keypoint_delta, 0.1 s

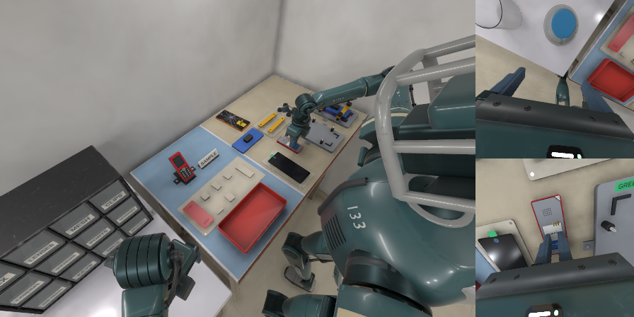R 240 692 644, -1 100 1, 65 0 76, 13. L -123 515 74, 0 100 -1, 44 0 90, 110. Base. Camera 715, 0 78 63, 100 0 0

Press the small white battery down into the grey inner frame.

R500518501501500500501500500 L499500502501501499501500499 B500500500
